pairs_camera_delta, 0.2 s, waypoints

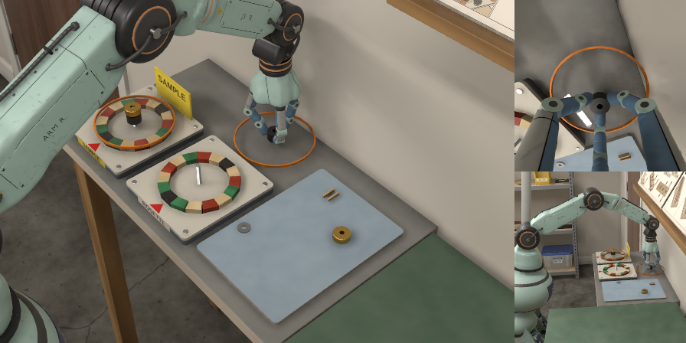R 35 -79 1479, 1 72 69, 96 19 -22, 24, tips 0 -20 146, 17 10 146, -17 10 146. Base. Camera 1002, -1 -72 -69

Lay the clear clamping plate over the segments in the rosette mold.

position x=-3 y=-20 z=-23 grip=-15 thumb thumb_x=+0 thumb_y=+7 thumb_z=-3 index index_x=-8 index_y=-4 index_z=-4 middle middle_x=+9 middle_y=-5 middle_z=-4
